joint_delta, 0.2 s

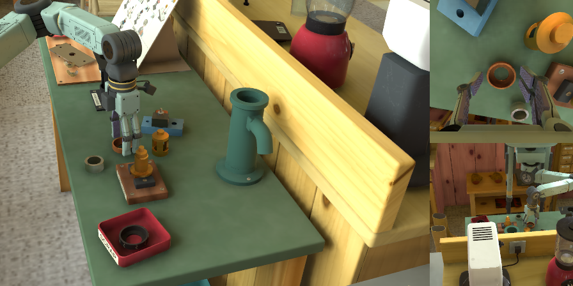R joints -59 101 78 123 75 94 -84, 618 -27 25, 0 0 -100, 33 -95 0, 72. Torso joints 544. Camera 495 -1085 718, 27 79 -54, 96 -27 8

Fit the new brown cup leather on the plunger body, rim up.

R499497506503506496499500
